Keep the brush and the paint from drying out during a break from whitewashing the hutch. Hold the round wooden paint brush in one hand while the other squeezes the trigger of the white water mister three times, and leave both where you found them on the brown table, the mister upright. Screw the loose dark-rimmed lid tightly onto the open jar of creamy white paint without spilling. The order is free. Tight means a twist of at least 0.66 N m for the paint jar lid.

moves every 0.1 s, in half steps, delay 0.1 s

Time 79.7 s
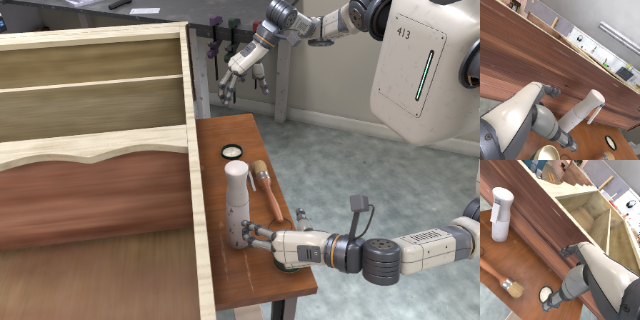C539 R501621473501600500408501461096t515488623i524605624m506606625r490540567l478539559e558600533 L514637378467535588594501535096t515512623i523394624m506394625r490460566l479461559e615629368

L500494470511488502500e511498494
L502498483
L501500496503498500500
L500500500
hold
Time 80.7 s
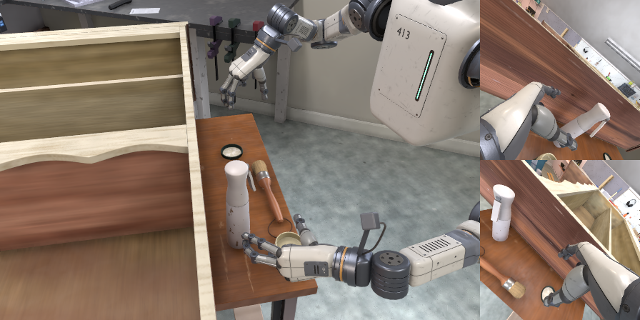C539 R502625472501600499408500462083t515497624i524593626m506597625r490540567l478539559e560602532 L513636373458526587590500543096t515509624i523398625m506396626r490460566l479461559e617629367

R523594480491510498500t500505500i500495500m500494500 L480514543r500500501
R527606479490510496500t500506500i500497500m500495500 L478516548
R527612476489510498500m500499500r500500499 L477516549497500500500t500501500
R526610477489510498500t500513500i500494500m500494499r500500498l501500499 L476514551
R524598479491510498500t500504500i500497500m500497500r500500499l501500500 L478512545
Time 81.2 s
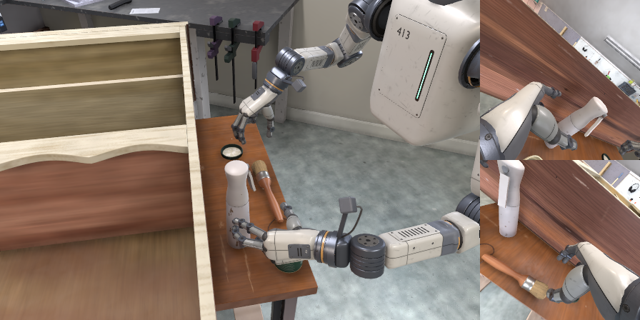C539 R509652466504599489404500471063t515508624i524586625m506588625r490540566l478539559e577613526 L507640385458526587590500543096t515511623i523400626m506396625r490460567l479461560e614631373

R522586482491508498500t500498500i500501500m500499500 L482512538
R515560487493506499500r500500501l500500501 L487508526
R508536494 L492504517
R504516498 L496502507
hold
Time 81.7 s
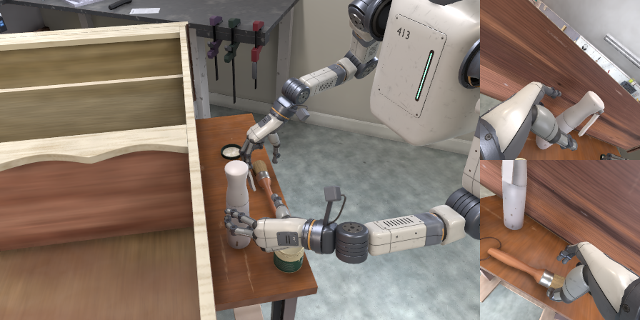C539 R513669462504598483403500476061t515509625i524585625m506585625r490540566l479539560e587618518 L503642393458526587590501543096t515511623i523400626m506396625r490460567l479461560e611632377

hold
hold
R500502500 L497500503500502500500
R499506499 L493502507500504500500
R500514497 L489502515500506500500e487496488
R501520496 L486504522501508499500e483494480
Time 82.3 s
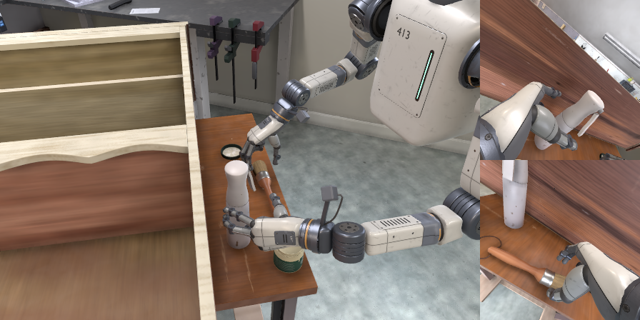C539 R513671462504599483403500476062t515509624i524585625m506585625r490540566l479539560e587618518 L502642394460526588591500542096t515511623i523400626m506396625r490460567l479461560e610632377

R501524496 L484506526501508499500e480496490
R500528494 L483506533500506500500e480500504
R500530494 L483508536e486500504
R503528494 L485510535e489498498
R503526494 L489510530e490500499
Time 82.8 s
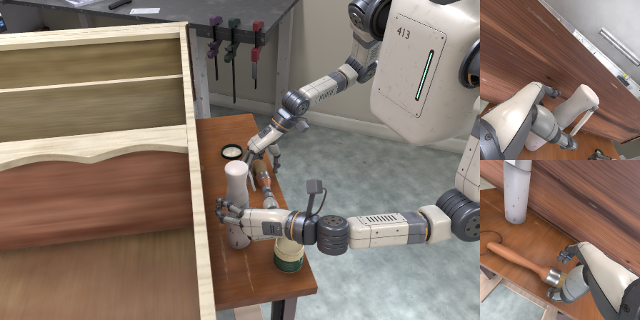C539 R513678461504598483403500476062t515509624i524585625m506585625r490540566l479539560e588620515 L498644403464526590593500537096t515511623i523400626m506396625r490460567l479461560e605632375

R501522496 L490508526e492500500
R500516497 L493506520e493498496
R499508499 L495504512e497496492
R500504500
hold
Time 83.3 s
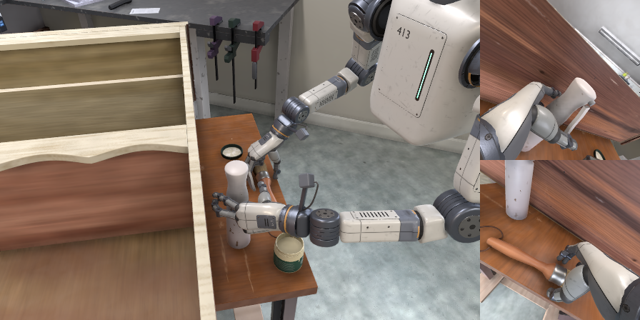C539 R514683460504599483403500476062t515509624i524585625m506585625r490540566l479539560e588621513 L496646408464526590593500537096t515511623i523400626m506396625r490460567l479461560e603631374

hold
Rt500505500i500495500m500495500
hold
Rt500505500i500495500m500495500
Rt500504500i500495500m500495500
Rt500504500i500495500m500495500
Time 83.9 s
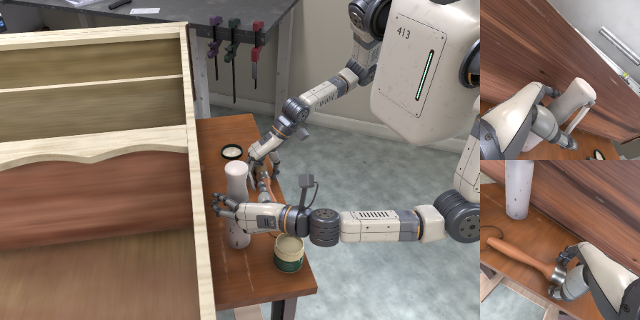C539 R514683460504598483403500476051t515514625i524580625m506580625r490540566l479539560e588621513 L496646408464526590593500537096t515511623i523400626m506396625r490460567l479461560e603631374

Rt500504500i500495500m500495500
Rt500504500i500495500m500495500
Rt500504500i500495500m500495500
Rt500504500i500495500m500495500
Rt500501500i500499500m500495500
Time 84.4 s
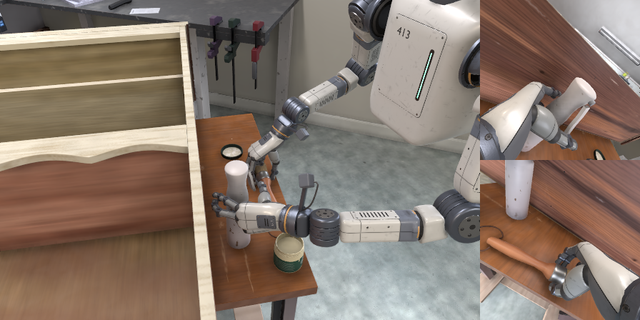C539 R514683460504599483403500476038t515519625i524572626m506572625r490540566l479539560e588621513 L496646408464526590593500537096t515511623i523400626m506396625r490460567l479461560e603631374

Rt500502500i500499500m501500500
Rt501513498i499494499m500496499r500501498l500500499
Rt502524494i499489497m500491496r500500497l500500497
Rt502529491i498486496m499487495r500500497
R500496500i498486496r500500497l501500497
R500490500t502528491i498484496m499485495r500500497
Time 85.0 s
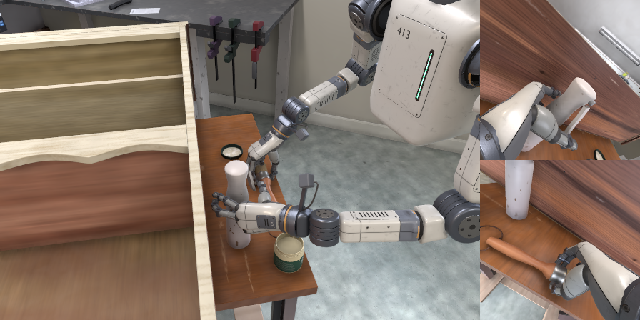C539 R514683460504599483403500476034t515522624i524571625m506570625r490540564l479539557e588621513 L496646408464526590593500537096t515511623i523400626m506396625r490460567l479461560e603631374

R500478500i499484496r500500497l501501498
R500464500m500486495r500500497l500501498
R503450497496500499500
R507440490487498496500t503529491r500501497l500500498
R510434480478496491500
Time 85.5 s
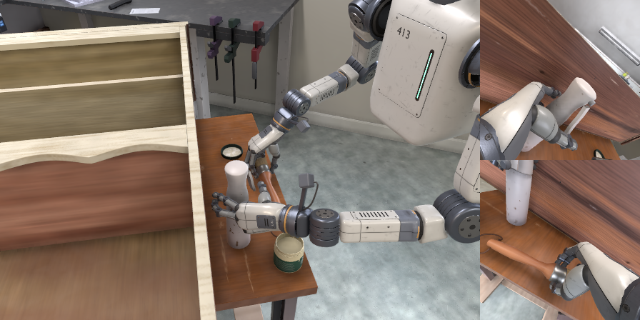C539 R514675459505598482403500476033t515521624i524570625m506570625r491540559l479540554e588620515 L496646408464526590593500537096t515511623i523400626m506396625r490460567l479461560e603631374

R514430467468492487500l500501498
R518430459461490484500r499501499
R519430455457490482500
R522428452454490482500
R522428449452488481500r500501499
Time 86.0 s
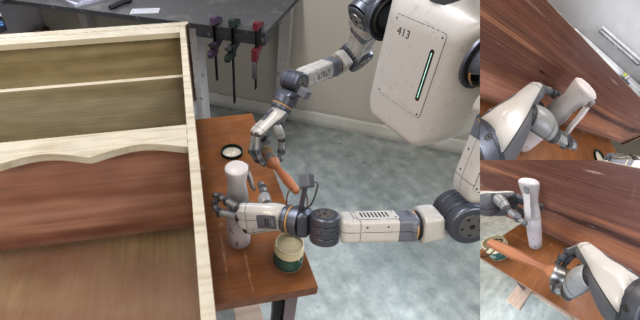C539 R518656449518587454405503469033t515521624i524570625m506570625r490541557l478541552e583614524 L496646408464526590593500537096t515511623i523400626m506396625r490460567l479461560e603631374

R522430449452488481500
R522432449451488480500
R522432449452488481500
R522432449454490480500
R522436452455490481500
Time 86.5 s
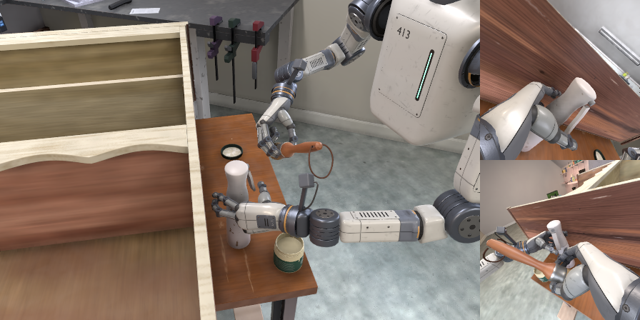C539 R525635434537555425410503457033t515521624i524570625m506570625r490542556l478541551e578612527 L496646408464526590593500537096t515511623i523399626m506396625r490460567l479461560e603631374

R519444455460490485500
R515456465468492487500
R510470477480496490500
R506484487488498495500
hold
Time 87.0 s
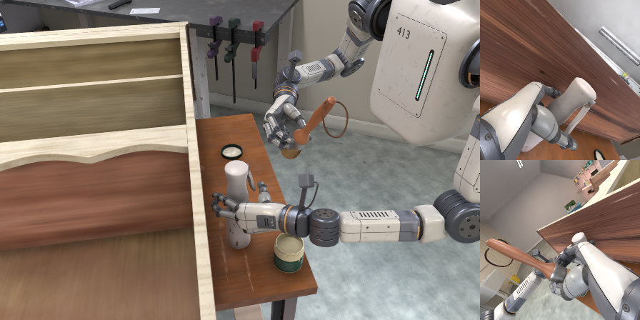C539 R530620423548522415413500451033t515521624i524570625m506570625r490542556l478541551e577618520 L496646408464526590593500537096t515511623i523399626m506396625r490460567l479461560e603631374

hold
hold
hold
hold
hold
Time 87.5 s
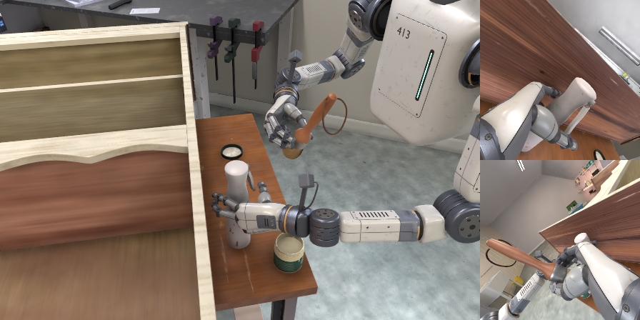C539 R530620423549521415413500450033t515521624i524570625m506570625r490542556l478541551e578618519 L496646408464526590593500537096t515511623i523399626m506396625r490460567l479461560e603631374

hold
hold
hold
hold
hold
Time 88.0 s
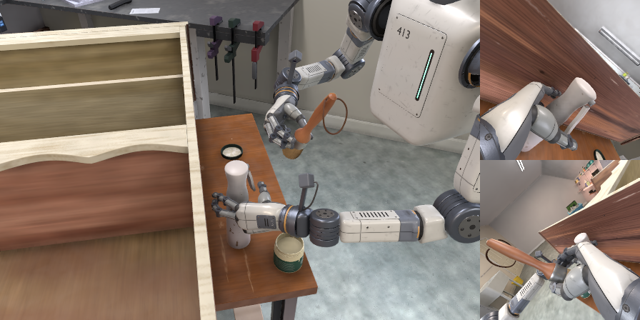C539 R530620423549521415413500450033t515521624i524570625m506570625r490542556l478541551e578618519 L496646408464526590593500537096t515511623i523399626m506396625r490460567l479461560e603631374

hold
hold
hold
hold
hold
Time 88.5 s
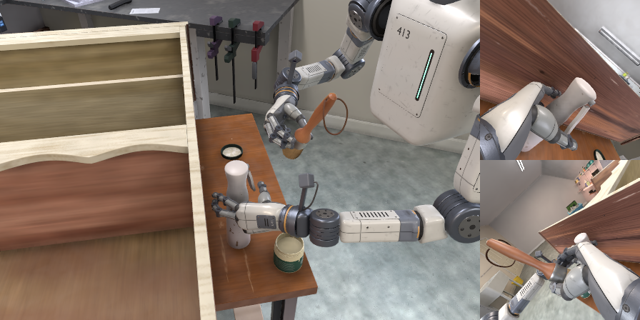C539 R530620423549521415413500450033t515521624i524570625m506570625r490542556l478541551e578618519 L496646408464526590593500537096t515511623i523399626m506396625r490460567l479461560e603631374

Rt504529491r500501500
hold
hold
hold
hold
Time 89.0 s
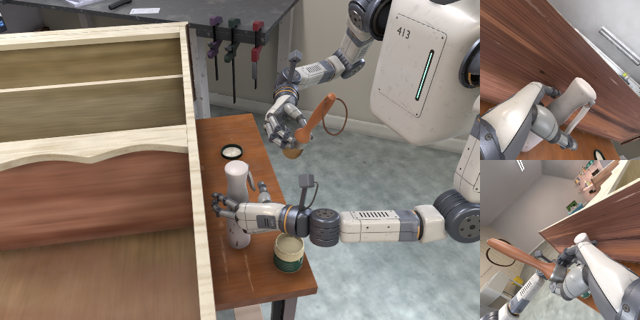C539 R530620423549521415413500450033t515521624i524570625m506569625r490543556l478541551e578618519 L496646408464526590593500537096t515511623i523399626m506396625r490460567l479461560e603631374

Lt500491501i501502500m500505500
Li501502500
Lt500492501i500500499m500505500
Lt500494500i500497498m500505500
Lt500495500i500496498m500505500
Lt500501500i501495498m500505500
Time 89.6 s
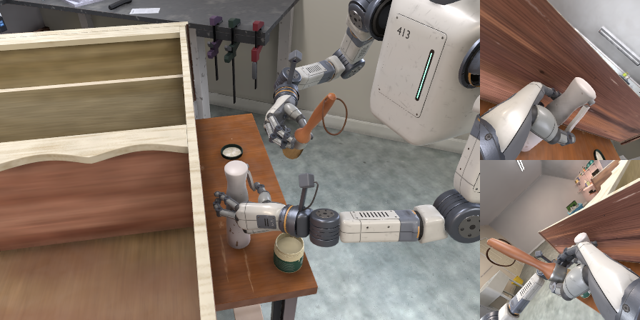C539 R530620423549521415413500450033t515521624i524570625m506569625r490543556l478541551e578618519 L496646408464526590593500537081t516500624i523405627m506404625r490460567l479461560e603631374

Lt499502500i501491498m500505500
L500500500m500505500
Lm500505500
Li500497499m501505500
Lm501505500
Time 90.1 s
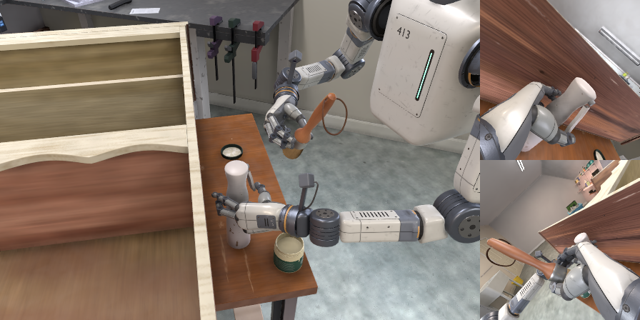C539 R530620423549521415413500450033t515521624i524570625m506569625r490543556l478541551e578618519 L496646408464526590593500537082t515502624i524398626m506412625r490460567l479461560e603631374

Lm500505500
Lm500505500
Lm500505500
R500498500 Lt500496501i500499500m500501500
Lt501482501i499506502m500507499r500500498l500500498
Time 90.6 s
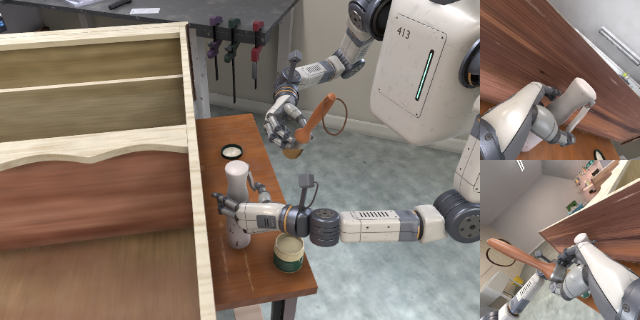C539 R530620423549521415413500450033t515521624i524570625m506569625r490543556l478541551e578618519 L496646408464526590593500537079t515502624i524398626m507418625r490460567l479461560e603631374

Lt501469499i499513503m499513497r500500497
Lt501466497i499515503m499517496r500500497l501500497
Lt502475497m499519495r500500497
R500500500 Lt504477495i500510498m499525493r500500497l501500497
Lt504477494i500510497m499528492r500500497
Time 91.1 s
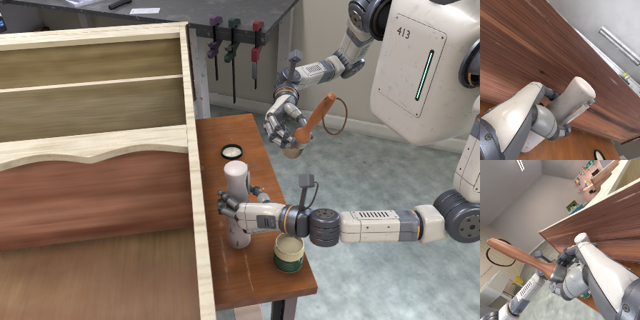C539 R530620423549521415413500450033t515521624i524570625m506569625r490543556l478541551e578618519 L496646408464526590593500537053t513484625i523414629m506418625r490460562l479461557e603631374

Lt504476494m499528492r500500497l500500498
Lt503473494i500502499m500529492r500500497l500500498
Lt503476495i500500499m500524493
Lt501490499i500500501m500510498r499500500l501500500
Lt500501500i500499501m499499500r500500502l500500501
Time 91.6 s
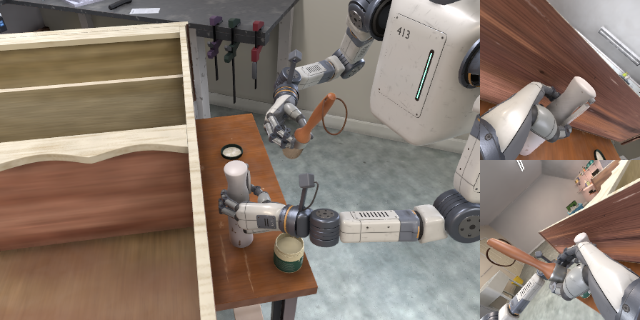C539 R530620423549521415413500450033t515521624i524570625m506569625r490543556l478541551e578618519 L496646408464526590593500537050t515486624i523421626m507421626r490460559l479461553e603631374

Lt500502500i500498500m499497500
Lt499502500i500496499m499497499l500500501
Lt498508500i500486499m500489499r500500502l500500502
Lt498511500i500483498m501485499r499499503l500500504
Lt498510499i501490499m501486499r499499503
